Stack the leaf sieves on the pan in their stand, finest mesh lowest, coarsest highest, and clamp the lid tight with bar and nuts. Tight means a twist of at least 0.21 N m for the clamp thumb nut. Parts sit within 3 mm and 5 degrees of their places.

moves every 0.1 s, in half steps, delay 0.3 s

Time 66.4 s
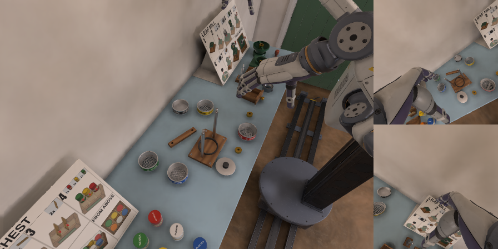C552 R549601469500600500414500550096t515488623i521606624m504606625r487607622l472604602e632589500 L547597344500600500586500450096t515512623i521394624m504394625r487393622l472396602e604590270

hold
B500503500
B500512500
B500524500
B500535500
B500545500
B500553500
B499559500
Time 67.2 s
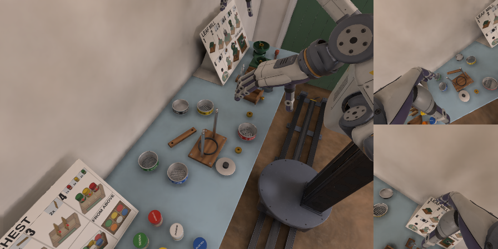C552 R546601465500600499414500550096t515488623i521606624m504606625r487607622l472604602e630589495 L545597339500600500586500450096t515512623i521394624m504394625r487393622l472396602e601590265

B499563500
B500564500
B500564500
B500561500
B500555500
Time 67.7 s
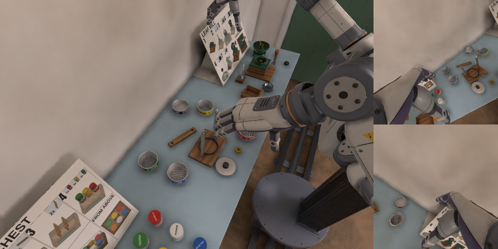C552 R530601436500600500413500550096t515488623i521606624m504606625r487607622l472604602e615589470 L529597311500600500586500450096t515512623i521394624m504394625r487393622l472396602e587590240

B500548500
B500540500
B499530500
B499519500
hold
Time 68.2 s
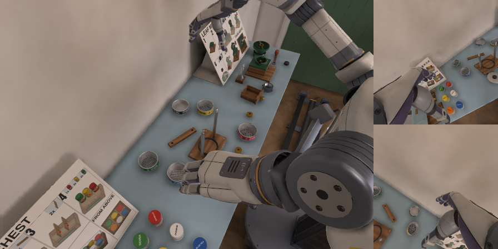C552 R515601411500600500413500550096t515488623i521606624m504606625r487607622l472604602e599589442 L514598286500600500586500450096t515512623i521394624m504394625r487393622l472396602e571590212

hold
hold
hold
hold
hold
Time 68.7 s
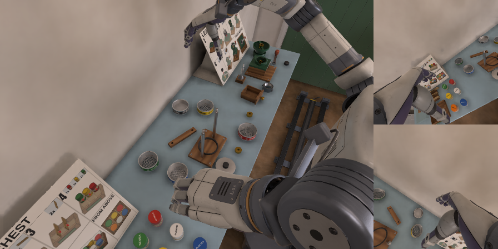C552 R511601404500600500414500550096t515488623i521606624m504606625r487607622l472604602e595589434 L510597279500600500586500450096t515512623i521394624m504394625r487393622l472396602e566591204

B500500500 E492498
E469491
E443484
E430480
E438482
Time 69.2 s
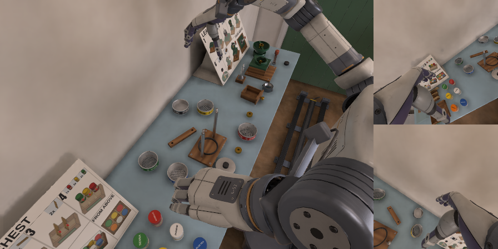C552 R511601404500600500413500550096t515488623i521606624m504606625r487607622l472604602e595589434 L510598279500600500586500450096t515512623i521394624m504394625r487393622l472396602e567590204

hold
hold
R501500502
hold
hold
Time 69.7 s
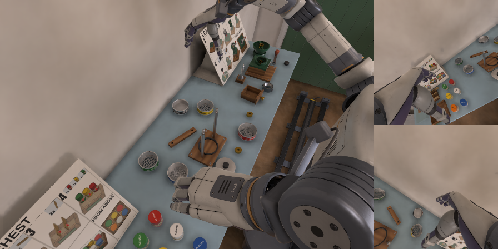C552 R511601404500600500414500550096t515488623i521606624m504606625r487607622l472604602e595589434 L510597279500600500586500450096t515512623i521394624m504394625r487393622l472396602e567590204

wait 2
R492526507503500501500t500504501i500495501m500495500r500495500l500497502
R482556515505500502500
R473582523505500502500t500504501m500495500r500496500l500497502
R468594527506500504500t500506501i500497500m500500501
R468604527508500503500t500501500i500499500m500499500
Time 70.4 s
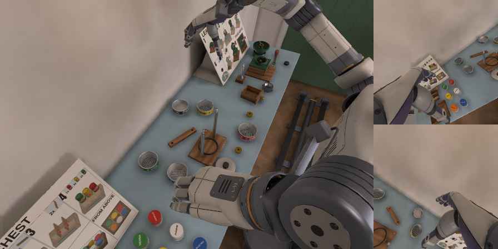C552 R511603405500600501414499550096t515489623i521604625m504605625r487605622l472604603e595590435 L510597279500600500586500450096t515512623i521394624m504394625r487393622l472396602e567590204

R468602527508500505500i500501500
R467600526508502505500
R467600526508502503500
R468604527508500503500
R468602527508500505500
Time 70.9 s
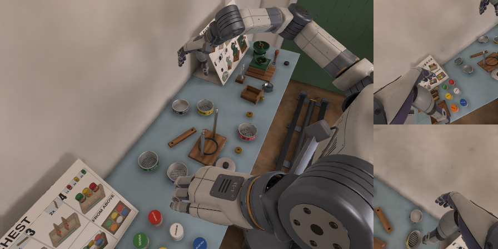C552 R503626411497600507414494550090t515495625i521599625m504601626r488601622l472601604e594603440 L510597279500600500586500450096t515512623i521394624m504394625r487393622l472396602e567590204

R470600527508500505500
R470600527507500506500
R471602524506500504500
R473600523506502504500
R479588517506500504500
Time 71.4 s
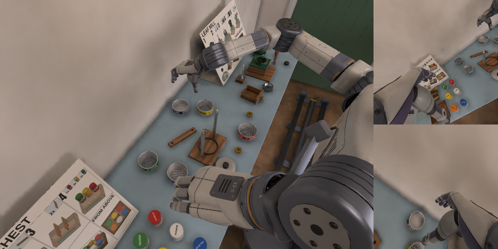C552 R493656420493599515414486550092t515493624i521601625m504600625r488601622l472601604e591616441 L510597279500600500586500450096t515512623i521394624m504394625r487393622l472396602e567590204

R487572511
R493540505503500501500
R498516501
hold
R500500500
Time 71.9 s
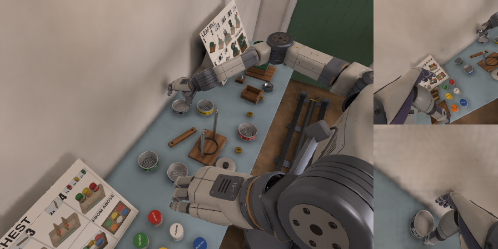C552 R487679425490598520415482549092t515493624i521601625m504600625r488601622l472601604e588628440 L510597279500600500586500450096t515512623i521394624m504394625r487393622l472396602e567590204

hold
hold
R501522504
R502546506
R501552504498500501500
R501544502
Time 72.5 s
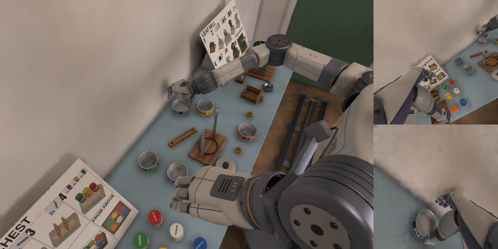C552 R486683426490597520415481549092t515493624i521601625m504600625r488601622l472601604e588629439 L510597279500600500586500450096t515512623i521394624m504394625r487393622l472396602e567590204

R500526500
R500510500
R500502500
hold
R500500500
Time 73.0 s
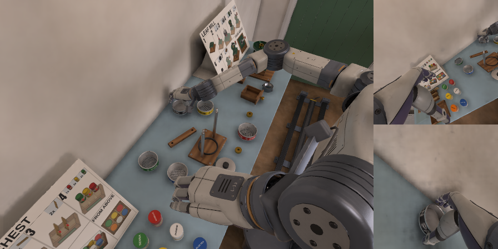C552 R487694426490598520415481549092t515493624i521601625m504600625r488601622l472601604e588635439 L510597279500600500586500450096t515512623i521394624m504394625r487393622l472396602e567590204

hold
Rt500507500i500494500m500494500r500494500l500496502
Rt500513500i500488500m500488500r500488500l501491504
Rt500512500i500489500m500488500r500488500l501490504
Ri500490500m500494500r500489500l500490503
Rt500507501i500500501m500499500r500498500l500498501
Rt500515501i500498501m500499500
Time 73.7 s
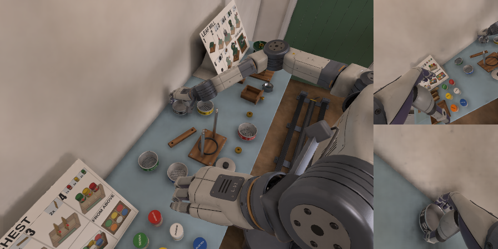C552 R487694426490598520415481549076t515501624i521592625m504593625r488592622l472594607e588635439 L510597279500600500586500450096t515512623i521394624m504394625r487393622l472396602e567590204

Rt500521501i500495501m500497500
Rt500517500i499492500m500494500
Ri499490500m500492500l500499500
hold
hold
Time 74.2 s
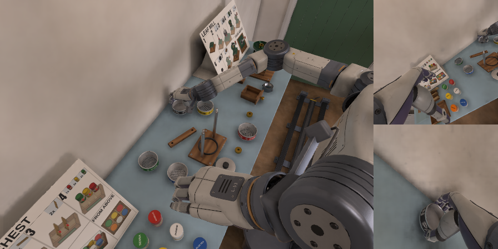C552 R487694426490598520415481549074t515504625i521593626m504594625r488588622l473591609e588635439 L510597279500600500586500450096t515512623i521394624m504394625r487393622l472396602e567590204

R498472488t500516500i500492501
R494446474
R488436451
R483440429
R486444415
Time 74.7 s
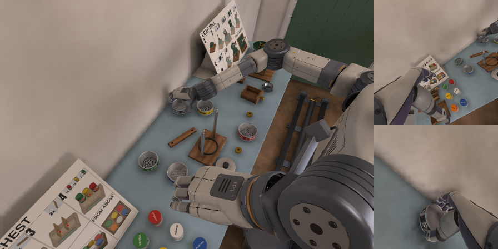C552 R486690425489598519415481549074t515503625i521592626m503594626r488588622l474586610e588634439 L510597279500600500586500450096t515512623i521394624m504394625r487393622l472396602e567590204

R495446414
R509446417
R520446419
R530444422e482474477
R536444426e486478480
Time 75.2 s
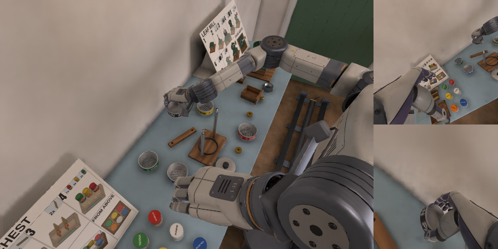C552 R484676407489597520415481549074t515503625i521592626m503594626r488588622l474586610e580626432 L510597279500600500586500450096t515512623i521394624m504394625r487393622l472396602e567590204

R541444428
R547444433
R556444440
R563448446
R573450455
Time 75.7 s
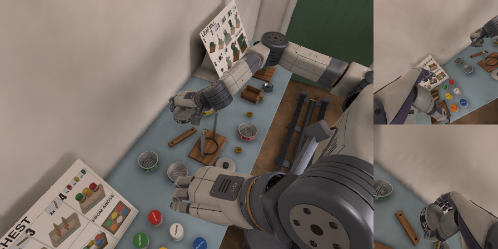C552 R493660384489597520415481549074t515503625i521592626m503594626r488588622l473586610e576619426 L510597279500600500586500450096t515512623i521394624m504394625r487393622l472396602e567590204

R577456466e516444502
R566476477i499492500m502493499e517440500
R550494485e515452501
R529502491e508474499
R511502496
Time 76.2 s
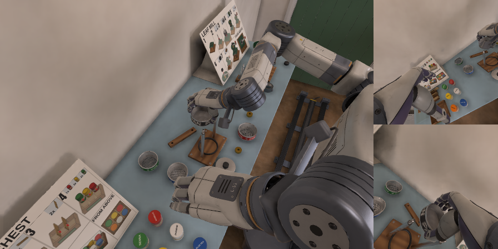C552 R512647372489597520415480549074t515503625i521592626m503594626r488588622l473586610e577608424 L510597279500600500586500450096t515512623i521394624m504394625r487393622l472396602e567591204

hold
hold
hold
hold
R500530500501500497500
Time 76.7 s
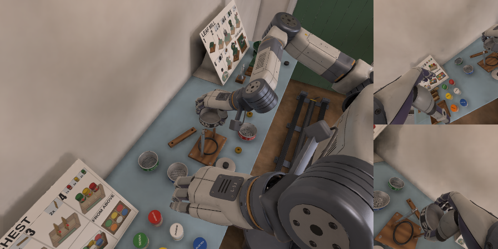C552 R517647370490597520415481549074t515503625i521592626m505594625r488588622l473587610e579601424 L510597279500600500586500450096t515512623i521394624m504394625r487393622l472396602e567590204

R500562500502500495500
R500582500
R500590500
R500594500
R500592500
R500592500
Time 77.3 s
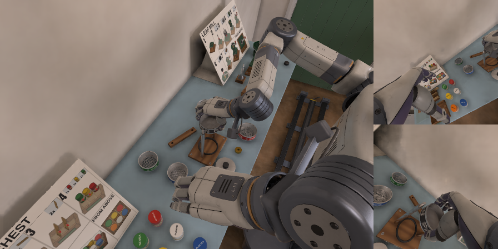C552 R517655370492598521415482549074t515503625i521592626m505594625r488588622l473587610e577606424 L510597279500600500586500450096t515512623i521394624m504394625r487393622l472396602e567590204

R500584500
R502564499
R502542499
R500526500
R500520500
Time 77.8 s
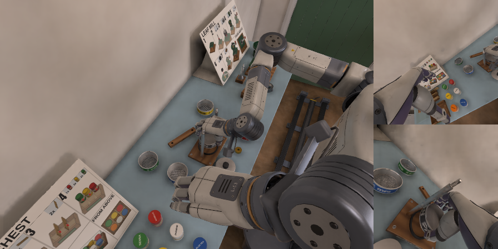C552 R517681370492598521415483549074t515503625i521592626m505594625r488588622l473587610e574619423 L510597279500600500586500450096t515512623i521394624m504394625r487393622l472396602e567590204

hold
R500502500
hold
hold
Rt500508500i499496500m500497500l500501500
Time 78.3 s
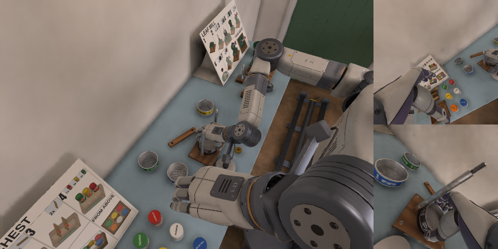C552 R517691370492598521415482549074t515503625i521592626m505594625r488588622l473587610e573623422 L510597279500600500586500450096t515512623i521394624m504394625r487393622l472396602e567590204

Rt500499500i500499500m500499500l500499500
Rt500498500i500502500m500502500r500502500l500502499
Rt500496500i500504500m500504500r500505500l500504499
Rt500493500i500508500m500508500r500511500l499511496
Rt500493500i500506500m500505500r500510500l499510496
hold
Rl500503498
hold
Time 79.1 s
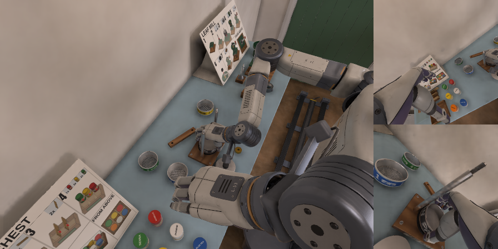C552 R517691370492598521415482549082t515499625i521595625m504597625r488592622l473591609e573623422 L510597279500600500586500450096t515512623i521394624m504394625r487393622l472396602e567590204

hold
Rl500501500
L495506498502498499500
L486514492504496499500
L475524486505494496500
